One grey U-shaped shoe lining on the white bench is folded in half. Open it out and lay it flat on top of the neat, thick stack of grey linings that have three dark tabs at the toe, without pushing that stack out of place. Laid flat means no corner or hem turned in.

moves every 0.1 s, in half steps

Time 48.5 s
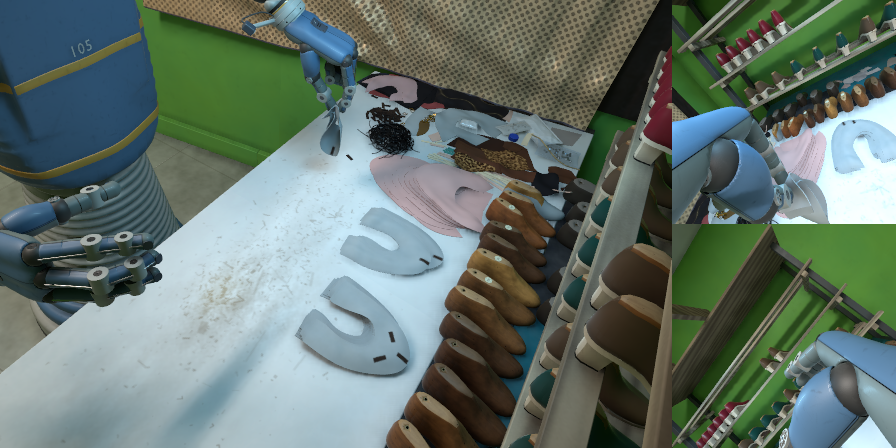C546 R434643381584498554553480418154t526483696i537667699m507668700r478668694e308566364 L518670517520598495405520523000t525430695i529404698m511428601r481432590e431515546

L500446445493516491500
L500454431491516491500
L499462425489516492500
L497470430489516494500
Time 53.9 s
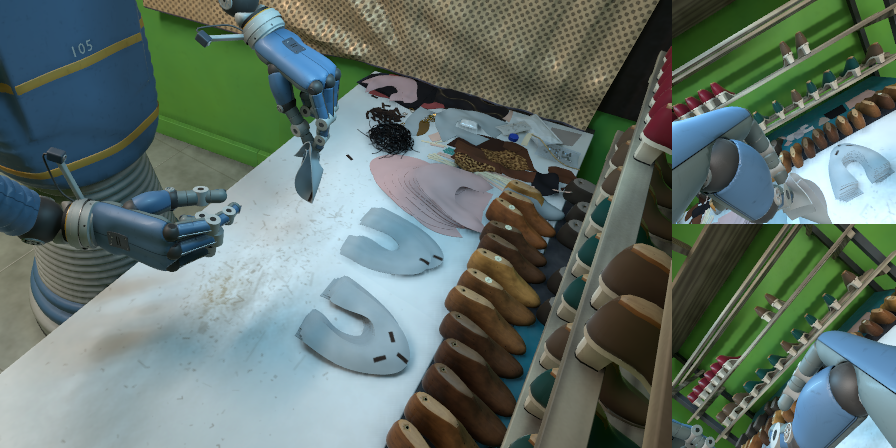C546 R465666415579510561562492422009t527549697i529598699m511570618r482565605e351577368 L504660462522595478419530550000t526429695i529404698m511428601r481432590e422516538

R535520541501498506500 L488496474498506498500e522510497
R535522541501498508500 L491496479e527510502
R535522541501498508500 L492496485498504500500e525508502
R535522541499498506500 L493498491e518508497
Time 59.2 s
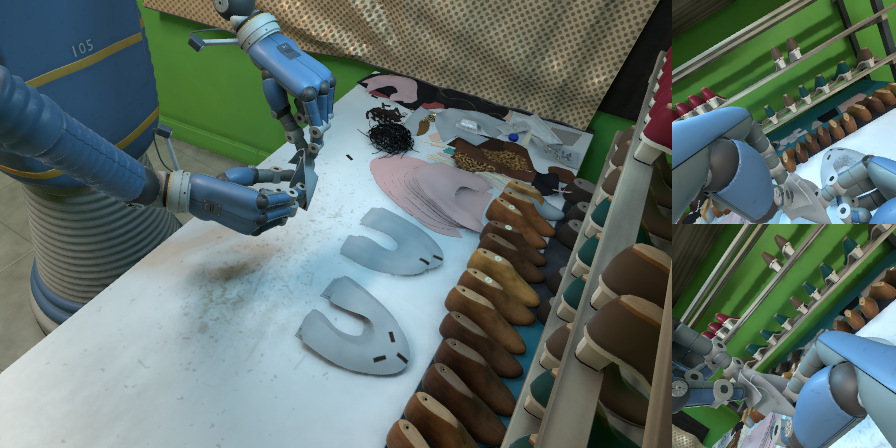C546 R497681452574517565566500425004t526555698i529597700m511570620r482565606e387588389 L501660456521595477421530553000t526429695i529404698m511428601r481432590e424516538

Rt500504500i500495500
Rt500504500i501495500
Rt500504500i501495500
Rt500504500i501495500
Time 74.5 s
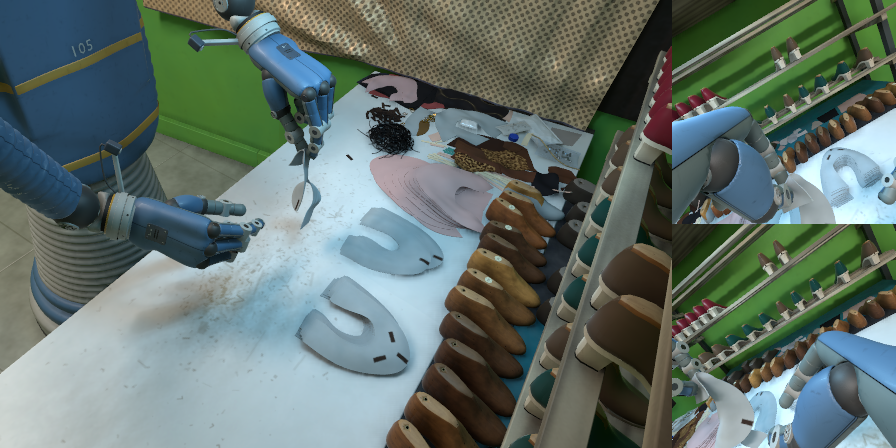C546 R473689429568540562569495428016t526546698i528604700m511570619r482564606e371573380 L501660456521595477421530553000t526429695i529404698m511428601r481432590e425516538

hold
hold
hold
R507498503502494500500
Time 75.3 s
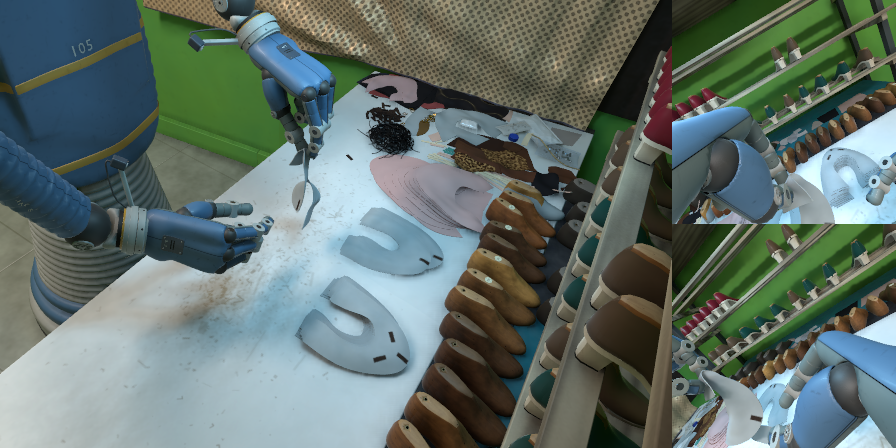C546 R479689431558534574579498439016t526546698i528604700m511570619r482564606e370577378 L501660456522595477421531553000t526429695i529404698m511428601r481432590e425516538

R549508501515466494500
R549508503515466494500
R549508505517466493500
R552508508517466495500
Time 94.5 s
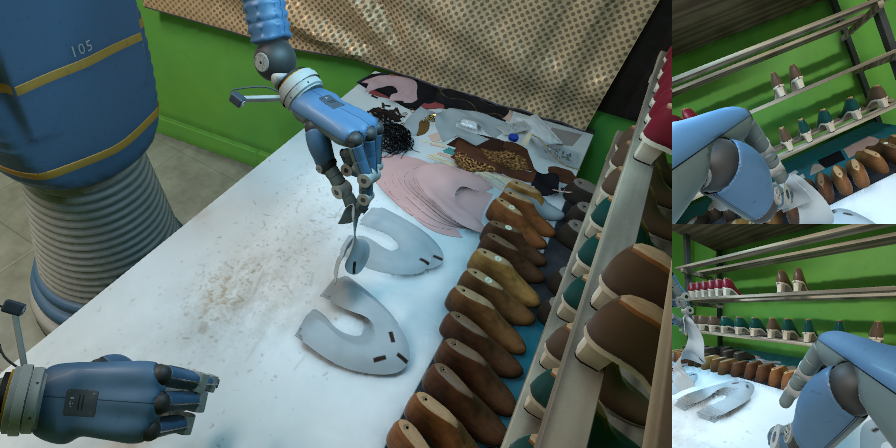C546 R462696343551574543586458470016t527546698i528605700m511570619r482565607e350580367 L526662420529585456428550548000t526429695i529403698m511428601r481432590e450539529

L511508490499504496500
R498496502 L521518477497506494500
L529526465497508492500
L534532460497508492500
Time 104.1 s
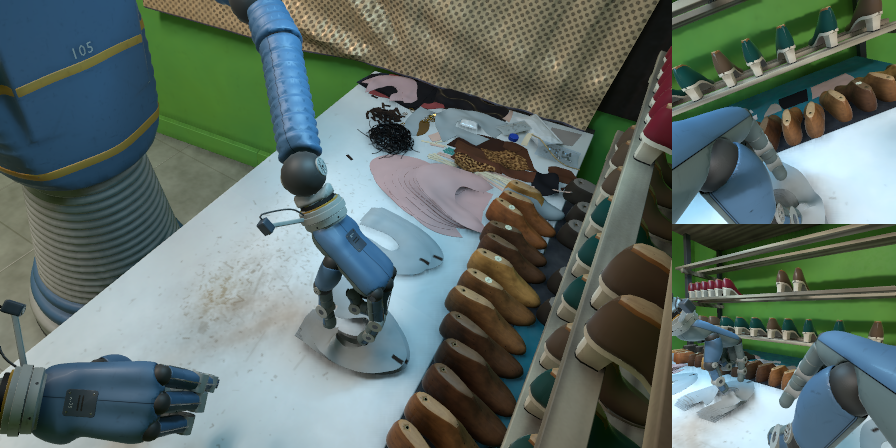C546 R462696343551574543586458470016t527546698i528605700m511570619r482565607e350580367 L528710381501597477413512548028t526462698i527388700m511430620r481435606e469607514

L486470504503504465500
L486472504504504463500
L488476504505506465500
L491480505506504471500
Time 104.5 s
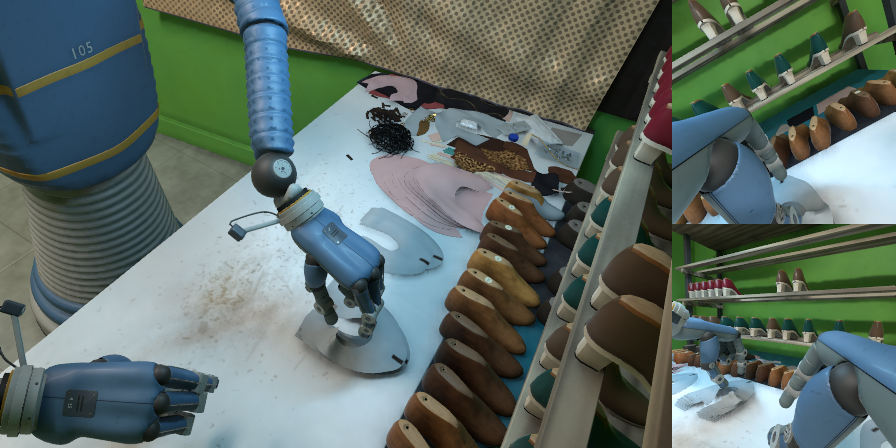C546 R462696343551574543586458470016t527546698i528605700m511570619r482565607e350580367 L528705381523595478419531550028t526462698i527388700m511430620r481435606e465598510

L495486505503502481500
L497492505502500490500
hold
hold
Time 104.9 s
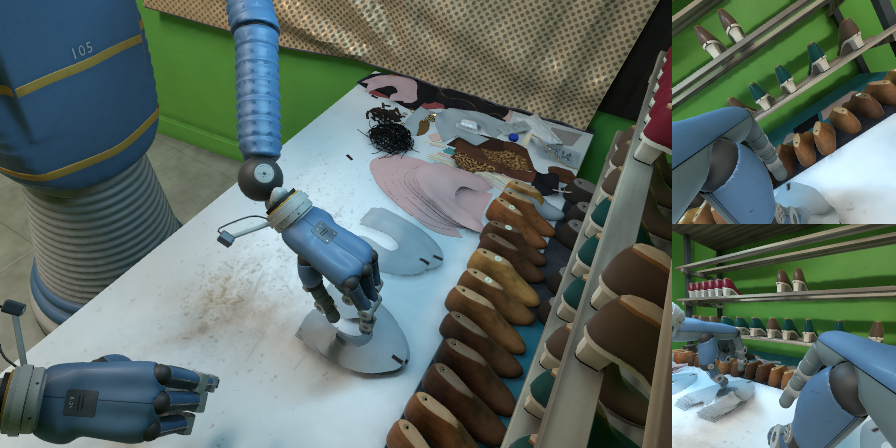C546 R462696343551574543586458470016t527546698i528605700m511570619r482565607e350580367 L528703381531593479423538551028t526462698i527388700m511430620r481435606e463597508

hold
hold
hold
L497496507
hold
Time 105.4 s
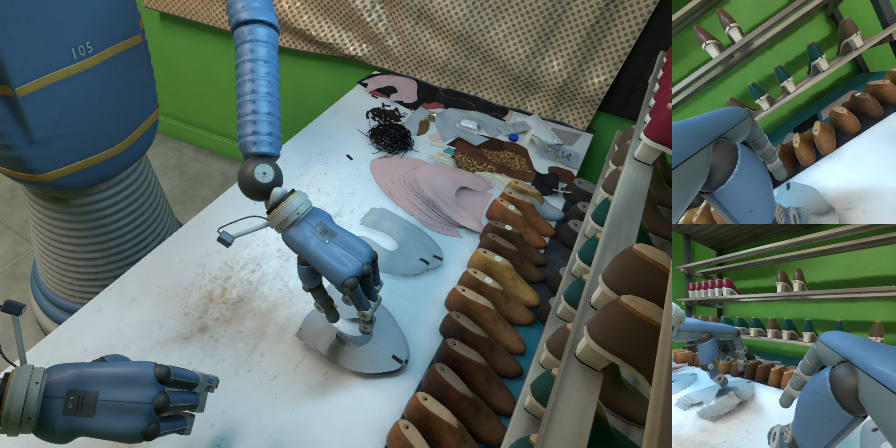C546 R462696343551574543586458470016t527546698i528605700m511570619r482565607e350580367 L528703381531593479423537552028t526462698i527388700m511430620r481435606e463597508

hold
L499496504
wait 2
L499498496
L502500486
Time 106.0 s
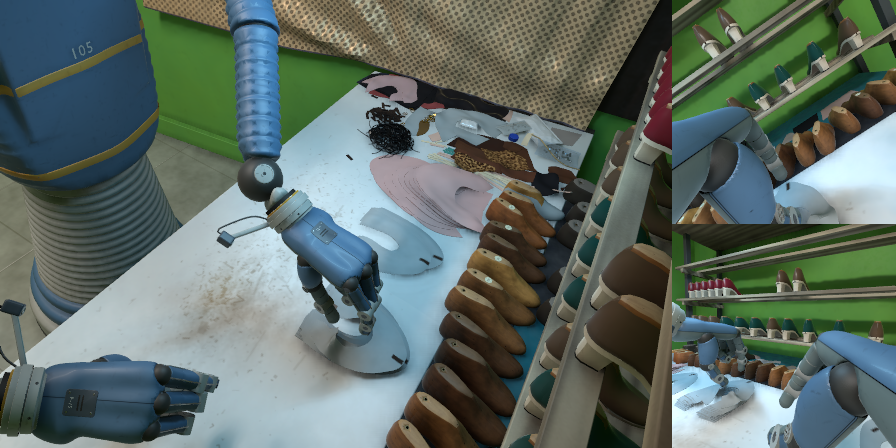C546 R462696343551574543586458470016t527546698i528605700m511570619r482565607e350580367 L528703381531593479423537552028t526462698i527388700m511430620r481435606e463597508

L504504475
L504506471
L501510482
L493514495
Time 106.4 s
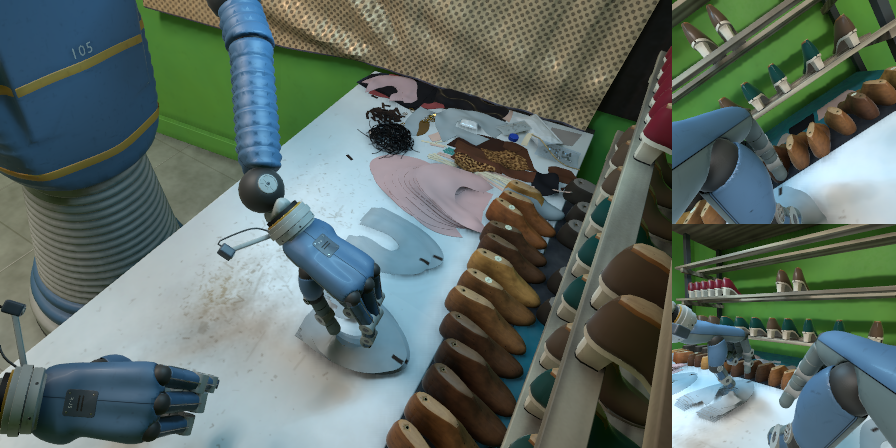C546 R462697343551574543586458470016t527546698i528605700m511570619r482565607e350580367 L528706375530593480423536552028t526462698i527388700m511430620r481435606e459604505

L489516508
L486518512
L486520512
L486522512
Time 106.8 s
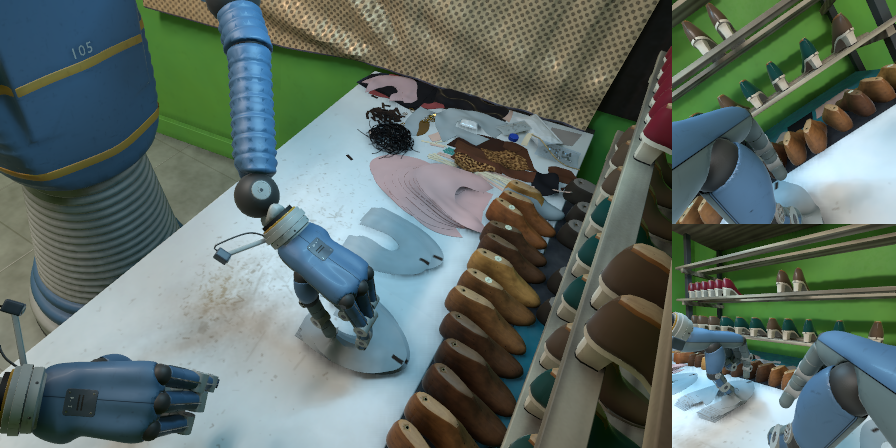C546 R462696343551574543586458470016t527546698i528605700m511570619r482565607e350580367 L526710377531593479423538551028t526462698i527388700m511430620r481435606e459605504

L488520512
L490518512
L492516511
L489516510
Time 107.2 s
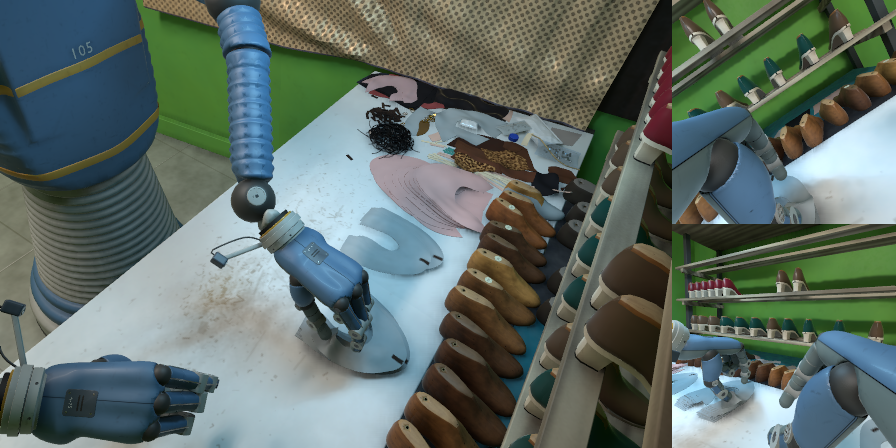C546 R462696343551574543586458470016t527546698i528605700m511570619r482565607e350580367 L525714378531593479423538551028t526462698i527388700m511430620r481435606e459607504

L491514509
L493510507
L495504507
L495496507
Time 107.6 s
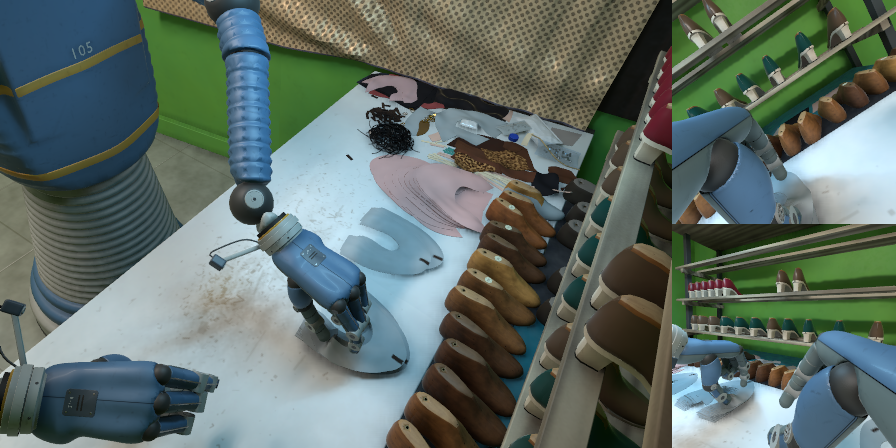C546 R462696343551574543586458470016t527546698i528605700m511570619r482565607e350580367 L524716378531593479423538551026t526461698i527388700m511430620r481435606e459608504

L497482507
L497466505
L499450504t500502501
L501442506t500501500
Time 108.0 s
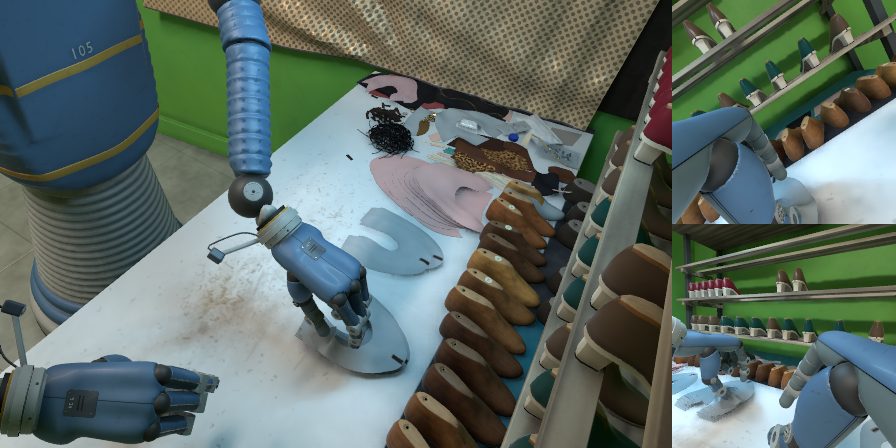C546 R462697343551574543586458470016t527546698i528605700m511570619r482565607e350580367 L524710378531593479423538551028t526463698i527388700m511430620r481435606e459603505

L510448513
L523456519
L539474530
L553486540
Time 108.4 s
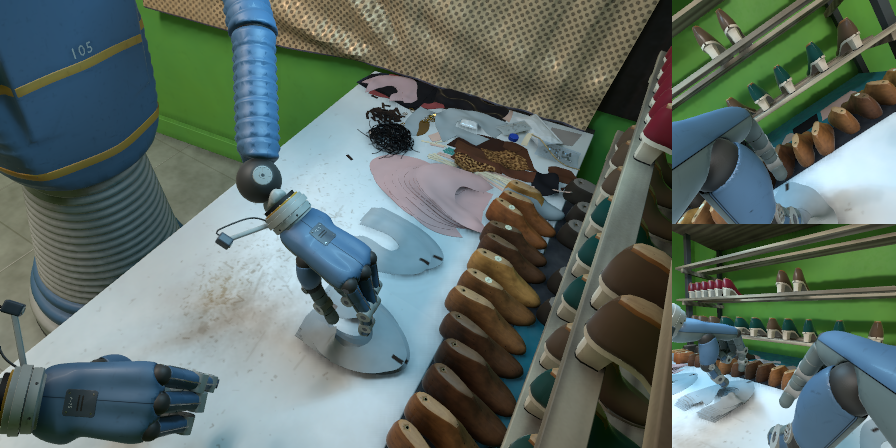C546 R462696343551574543586458470016t527546698i528605700m511570619r482565607e350580367 L529703381532593479423538552028t526463698i527388700m511430620r481435606e462597507

L560494547
L562494547
L553494540
L539494532
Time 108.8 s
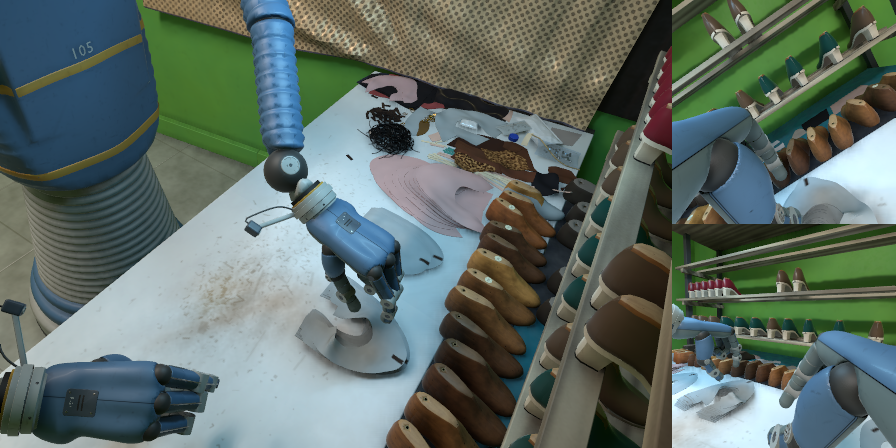C546 R462696343551574543586458470016t527546698i528605700m511570619r482565607e350580367 L540703389531593479423537552028t526463698i527388700m511430620r481435606e467596513

L521494521
L508496511500500500500
L501496506
hold
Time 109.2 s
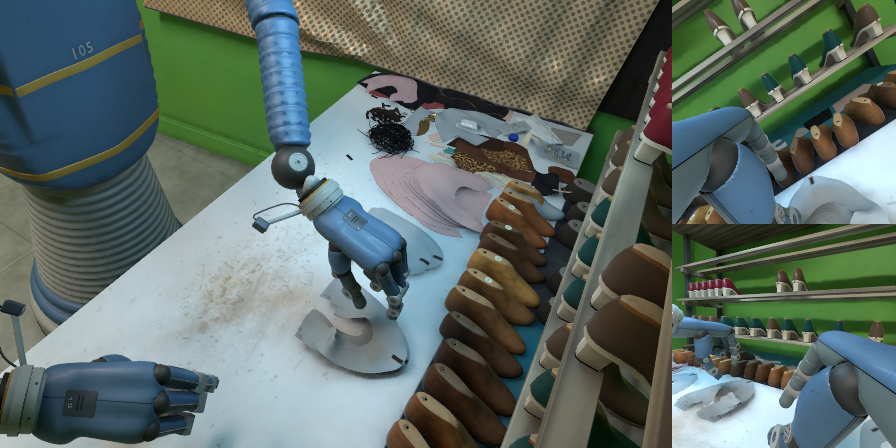C546 R462696343551574543586458470016t527546698i528605700m511570619r482565607e350580367 L542703390531593479423537552028t526463698i527388700m511430620r481435606e469595515

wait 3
Lt507497501i500495500m500500502
Lt546475496i499462498m498496527r500501511
Lt577444477i507420484m496456570r498486553
Lt575416450i513407467m493375569r492421584
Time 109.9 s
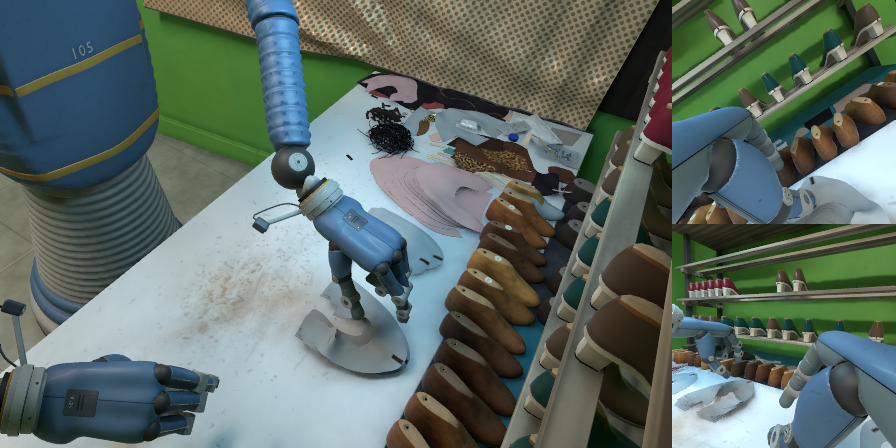C546 R462696343551574543586458470016t527546698i528605700m511570619r482565607e350580367 L542703390531593479423537552028t572440695i527348698m509425653r481437624e469595515

Lt533405432i518425458m498343522r489351549
Lt492424440i514460469m501371471r490350493
Lt478457467r495409462
Lt486488493i501501502m501484485
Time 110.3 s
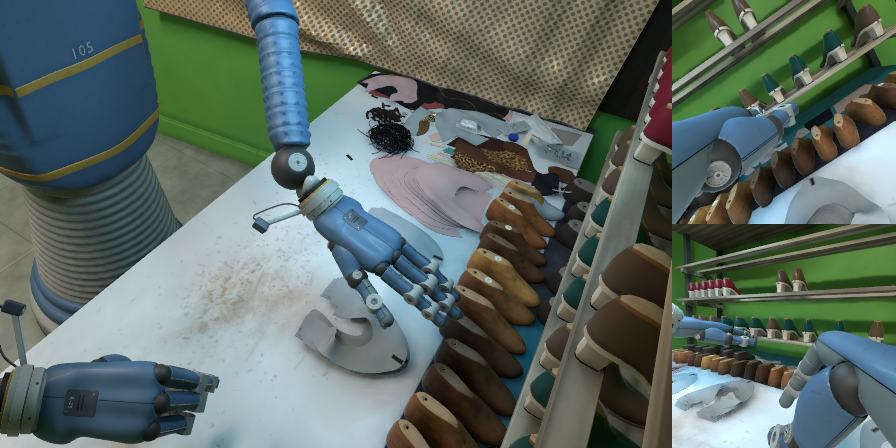C546 R462696343551574543586458470016t527546698i528605700m511570619r482565607e350580367 L542703390531593479423538552049t605344624i545274658m507265673r470284670e469595515

Lt497511510i490537531m499530521r500508506
Lt491534520i484587547m499607533r503572535
Lt474555518i488627536m502657485r509641509
Lt453569502i496612511m504629437r511642447
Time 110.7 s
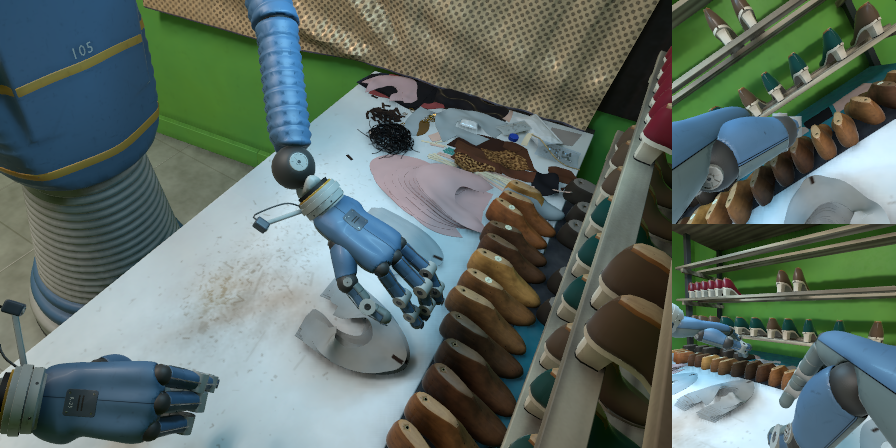C546 R462696343551574543586458470016t527546698i528605700m511570619r482565607e350580367 L542703390530593480423537552003t591359637i533332697m506330699r471316686e469595515

Lt455558490i501567495m509564425r509589421
Lt469537492i501524495m504514467r504526444
Lt486514496m500504489
Lt493503496i501505499m500501495r500500491
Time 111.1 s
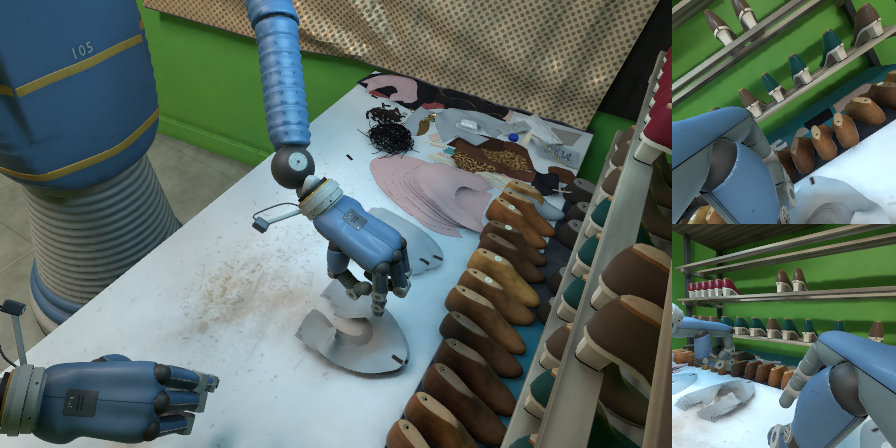C546 R462696343551574543586458470016t527546698i528605700m511570619r482565607e350580367 L542703390531593479423537552000t541428634i531418700m511430626r482436613e469595515

Rt506503500i500505501m500500502 Lt496501495i500503499
Rt544522495i498536501m499501522r500499510 Lt498501495i501505499
Rt574551476i503582487m495547572r498511549 Lt498500497
Rt574577451i509601466m493630569r492574583 Lt499499499
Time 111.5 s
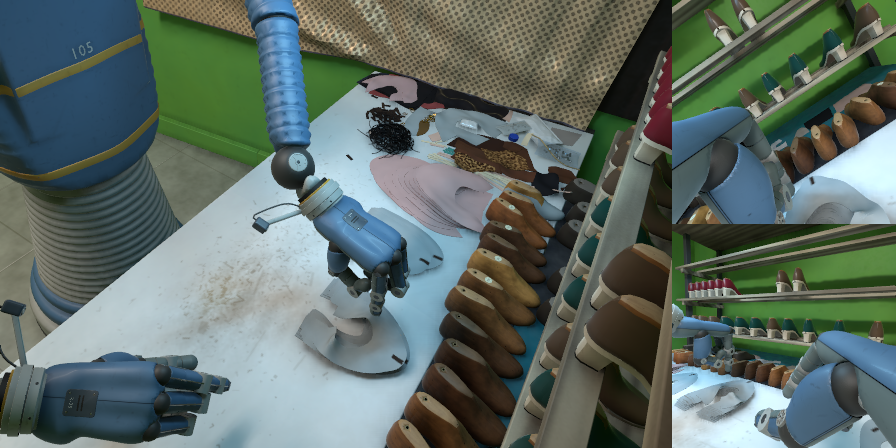C546 R462697343552574543586458470017t570565694i527643701m510573650r481563623e350580367 L542703390531593479423537552000t538430629i532423698m511430620r482436607e469595515

Rt534589433i517580460m493661522r489656544
Rt492573442m502621477r491644504 Li500501500
Rt480543465i510514487
Rt487513491i502498503m504510492r500519486 Li499500500
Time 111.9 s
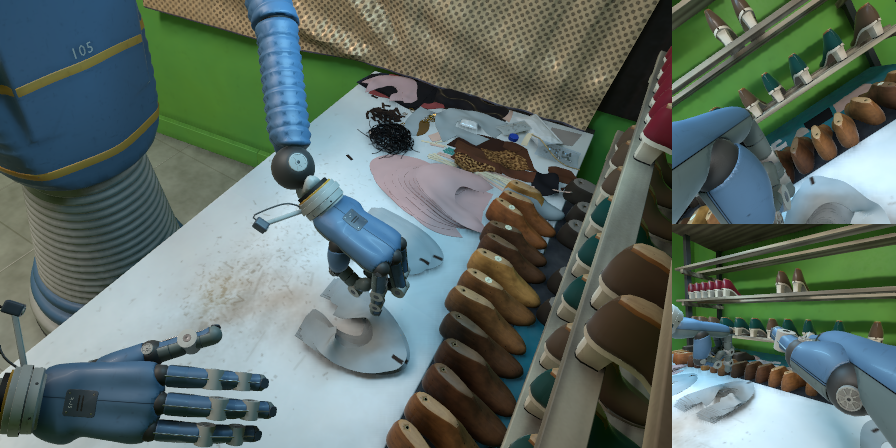C546 R462696343552574543585458470045t604656624i543722662m505732675r470713672e350580367 L542703390531593479423537552000t537429629i532423699m511430620r482436607e469595515

Rt498489508i492464528m500466521r500489508
Rt492465520i486411543m499391525r503427527 Li500501500
Rt476445519i488376532m502347473r508362494
Rt455432504i496392508m504378429r510365436
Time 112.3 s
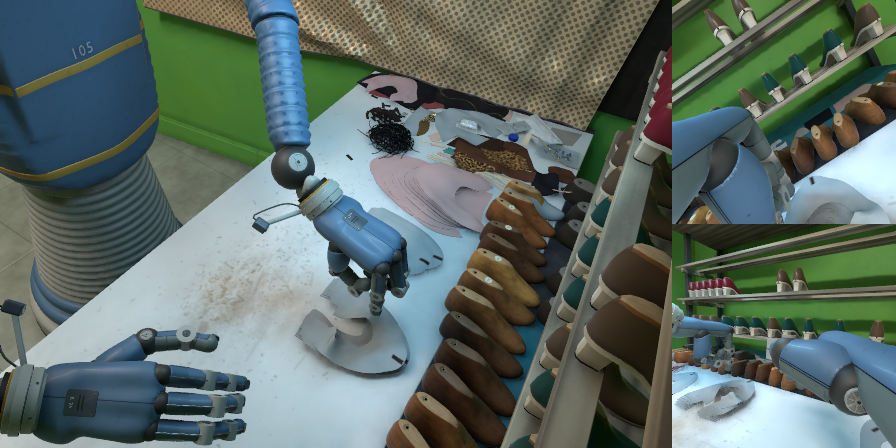C546 R462696343551574543586458470000t591641636i533663699m506660700r472674689e350580367 L542703390531593479423537552000t537429629i532423699m511430620r482436607e469595515

Rt454442492i501438495m504444428r508421423
Rt467462493i501478495m502489466r503480451 Li500501500
Rt485486493i500495499m500498490r501498487
Rt492497494i501493498r500500491 Li500501500
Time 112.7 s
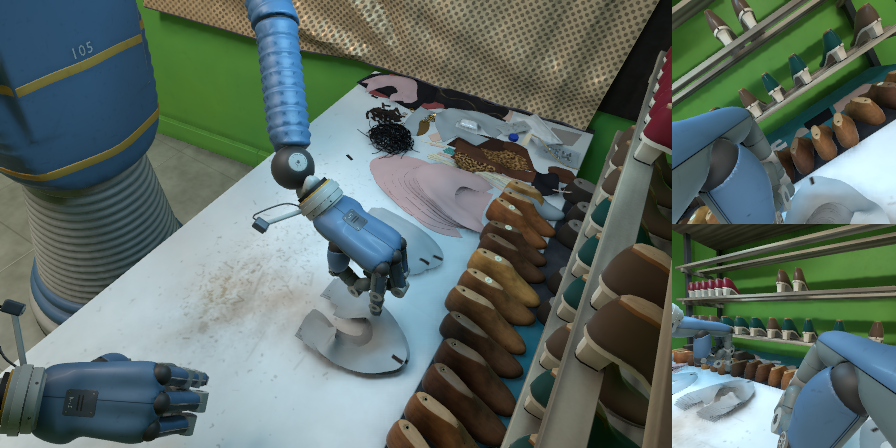C546 R462696343551574543586458470000t541572634i531582700m511570622r481564614e350580367 L542703390531593479423537552000t537429629i532423699m511430620r482436607e469595515

R505496509498500500500t498499495i501497499m500500498r500501493 L497498507
R515498518494502501500t498499497i500497499 L496498511498504498500
R533502533488504500500t498500497 L493500517495508497500
R555508552480508499500i500499500 L490502526495512495500
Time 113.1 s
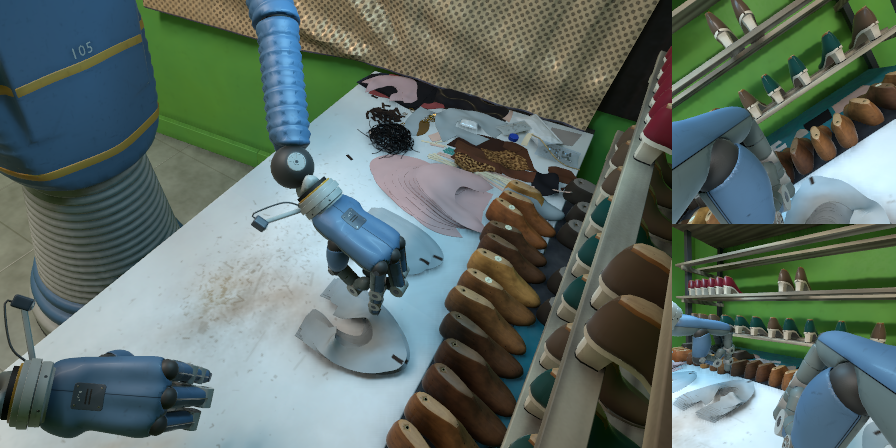C546 R465697345552576540585457471000t538569630i532577699m510570620r481565607e351579368 L541703391532592478425539553000t537429629i532423698m511430620r482436607e470594516

R571510568474510500500 L483508533493516495500
R583512576470512501500 L479510538493520495500
R585512578470512501500 L480510540491520493500
R585514580470512501500 L480510540491522493500
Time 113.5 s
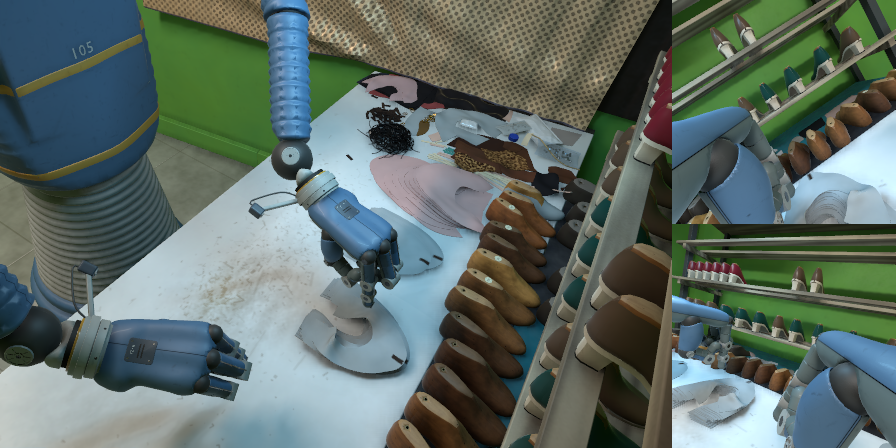C546 R480700356554581523583452473000t537570629i532577698m511570620r481565607e358576371 L538704396533589470433545559000t537429629i532423698m511430620r482436607e477593525

R585514580470512501500 L479514538493522495500
R585516580468512501500 L479512538493522495500
R585516580468510501500 L479512538493522495500
R583518580468510501500 L481510537491522493500
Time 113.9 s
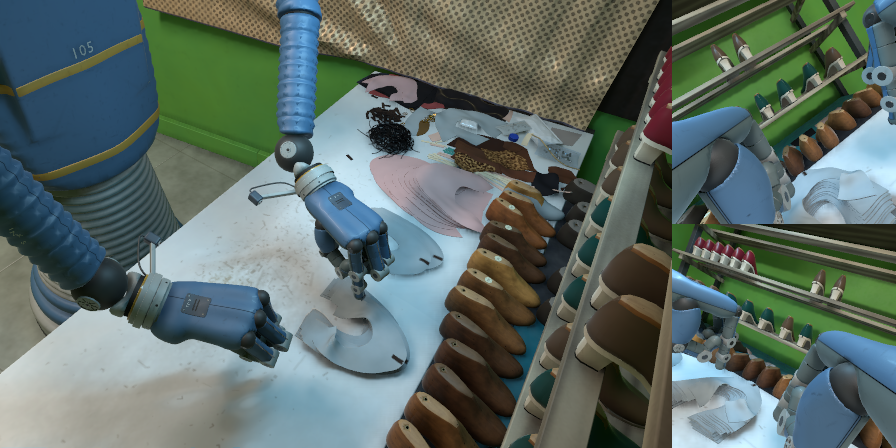C546 R494703367555584506582448475000t537570629i532577698m511570620r481565607e375574383 L535706402533586462443550565000t537429629i532423698m511430620r482436607e485596537

R578520573472510500500 L483512533491518495500
R566522561478508499500 L486516528493514497500
R551524543484506498500 L489520520496510499500
R538524526 L492522513
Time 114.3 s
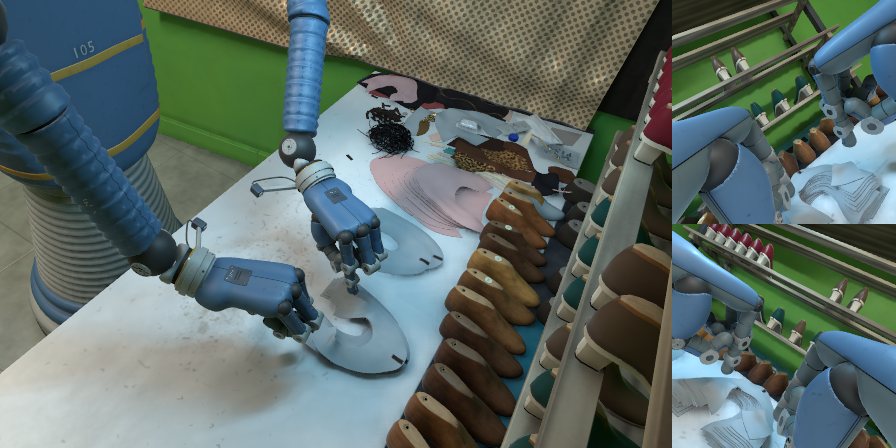C546 R508708379554583488581445480000t537570629i532577698m511570620r481565607e393577398 L532709407532583454452556568000t537429629i532423698m511430620r482436607e490601545

R527526518 L493524507500504500500
R522524513 L495520505
R516522512 L497518507
R513514508 L497512507
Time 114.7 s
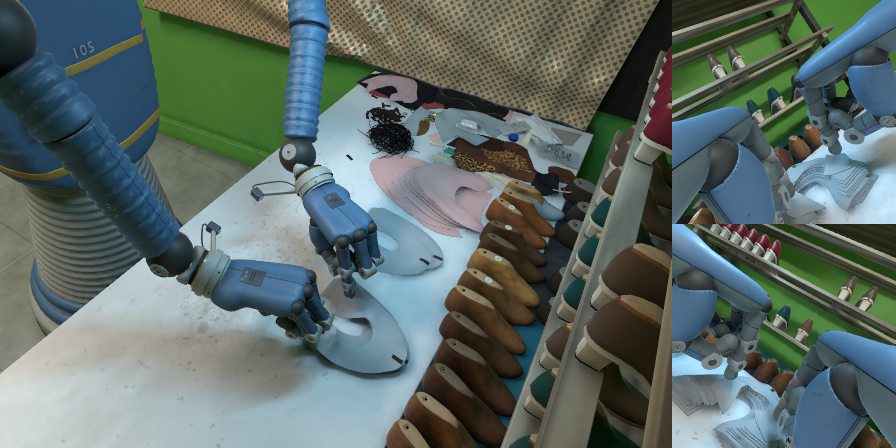C546 R513714382554583487581444480000t537570629i532577698m511570620r481565607e397582402 L531714408531583454454556569000t537429629i532423698m511430620r482436607e490605546

R507508505 L499504504
L498500502
R500496502
hold
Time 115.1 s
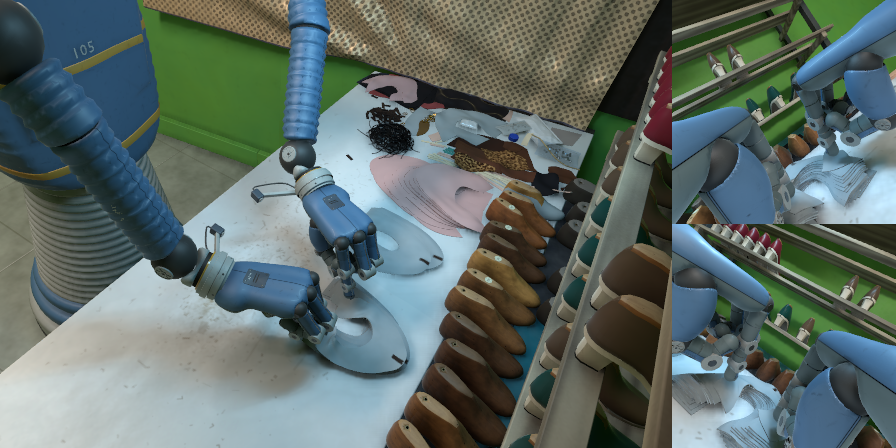C546 R515715382554583487580444480000t537570629i532577698m511570620r481565607e398584402 L531715408531583454454556569000t537429629i532423698m511430620r482436607e490606546

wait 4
L500496500
hold
hold
hold
R498500502 L498498502
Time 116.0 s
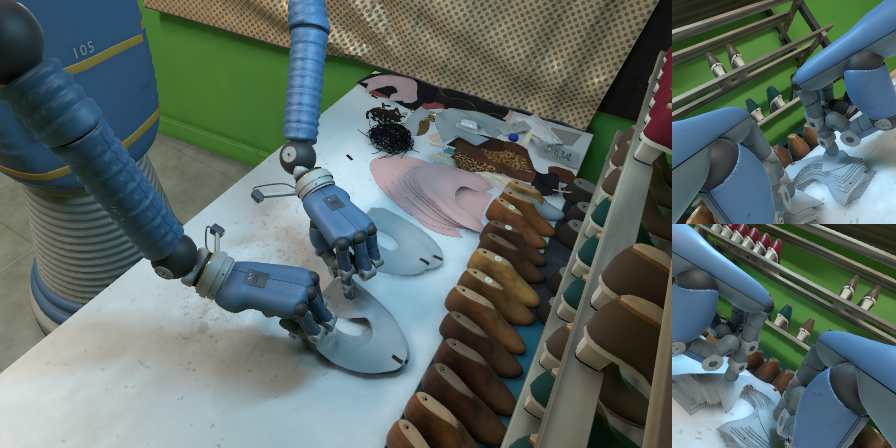C546 R515715382554583487580444480000t537570629i532577698m511570620r481565607e398584402 L531715408531583454454556569000t537429629i532423698m511430620r482436607e490606546

R498504500 L500502502
R498508500 L500510500
R500512498 L502514500
R500516498 L502516500
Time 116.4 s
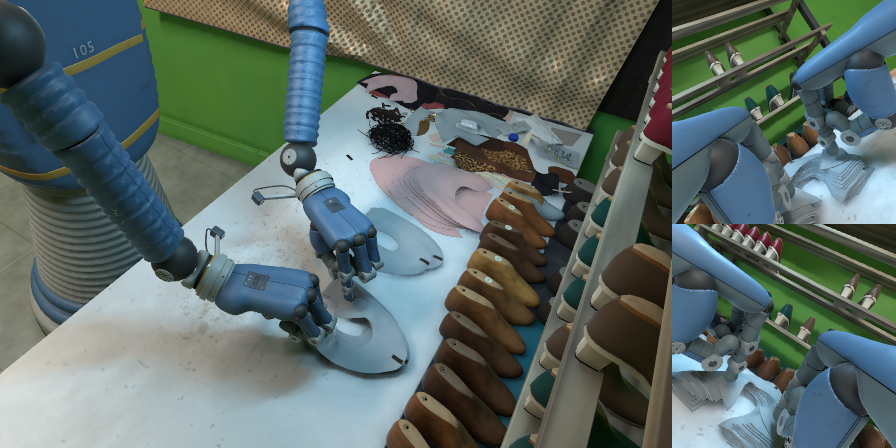C546 R515717382554583487580444480000t537570629i532577698m511570620r481565607e398586402 L531717408531583454454555569000t537429629i532423698m511430620r482436607e490608545

R500516498 L502514502
R498510498 L500512502
R498506500 L500508502
hold
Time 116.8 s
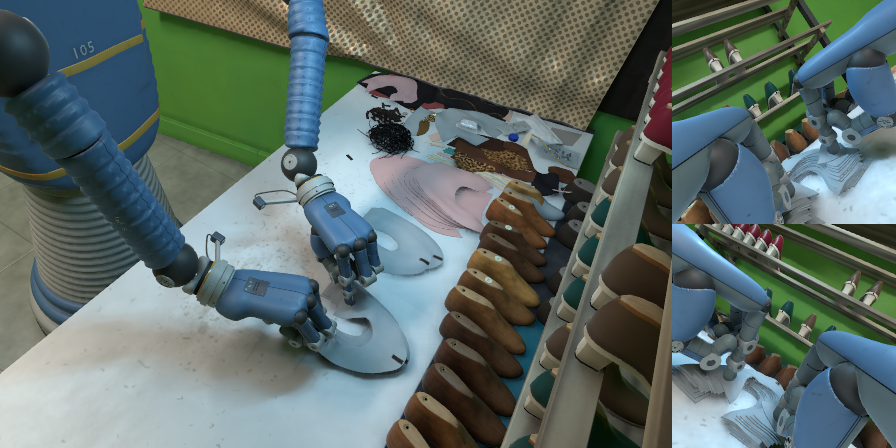C546 R515720381554583487580444480000t537570629i532577698m511570620r481565607e399589401 L532720408531583454454556569000t537429629i532423698m511430620r482436607e490611545

R498500502
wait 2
Ri500499500
hold
R496498501500496500500 L498496502498502500500
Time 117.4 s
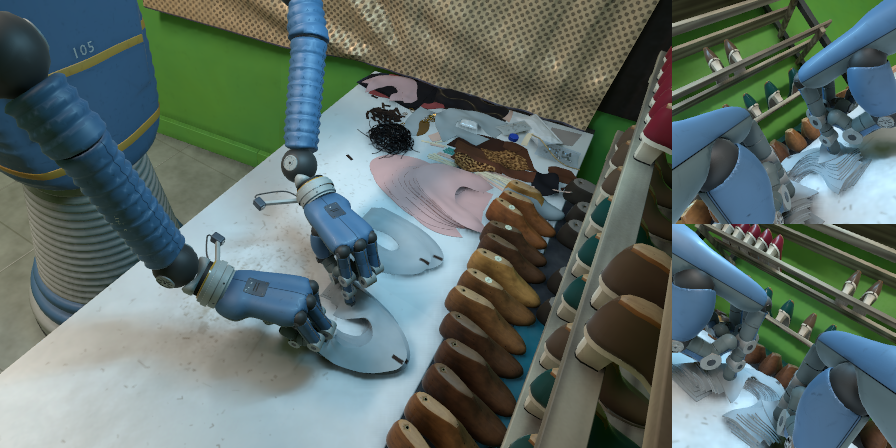C546 R515720381554583487580444480000t537570629i532578699m511570620r481565607e399589401 L532721408531583454454556569000t537429629i532423698m511430620r482436607e490611545

R494498499500490500500 L501496506498504500500
R491498497500484500500 L503496510500506500500
R489498496500478500500 L504496512500508500500i500501500
R487498494500476500500 L504496512500510500500
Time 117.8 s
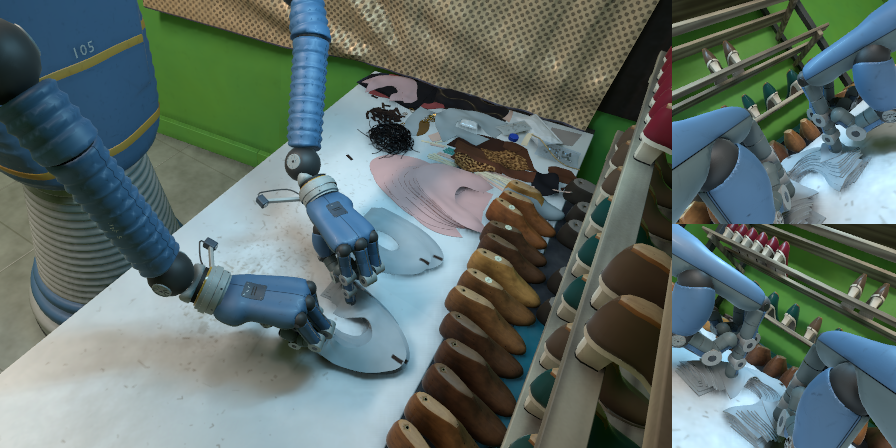C546 R514721381555583490582444486000t537570629i532577699m511570620r481565607e396590398 L532721408530583453455556570000t537429629i532423698m511430620r482436607e491611547

R485498494500476500500 L504496514500512500500i500501500
R487498496502480500500i500499500 L504496512498510500500
R490496498502484500500 L503496510498506500500
hold
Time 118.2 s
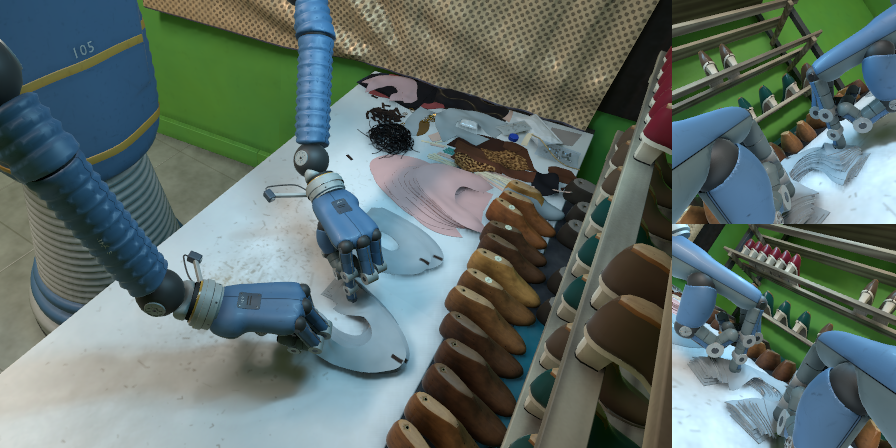C546 R512721380556583498583444498000t537570629i532577699m511570620r481565607e392592393 L533721410527583451460556573000t537429629i532423698m511430620r482436607e492613552

R496496501500496500500 L499496504500502500500
Ri500499500 Li500502500
hold
hold
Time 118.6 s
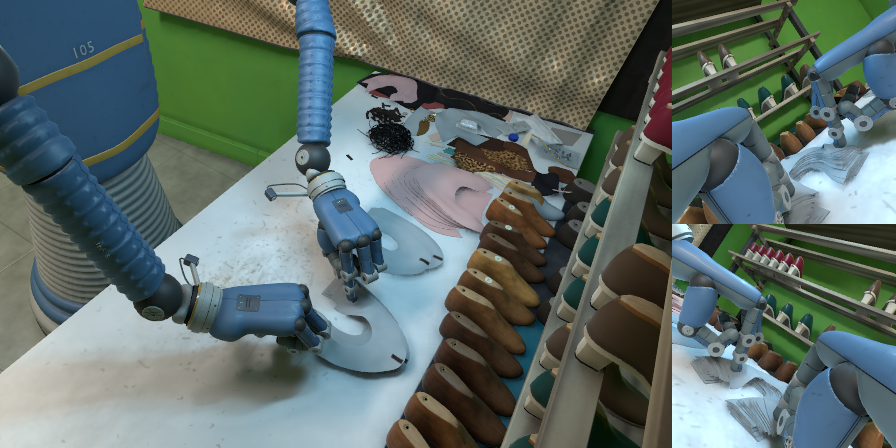C546 R511721380556583500583444500000t537570629i532577698m511570620r481565607e392592392 L533721411526583451461556573000t537429629i532423699m511430620r482436607e493613552

hold
R498496502500496500500
R498496502500492500500 L501496504500504500500e501528506
R496496501500486500500 L501496508500506500500e503528518
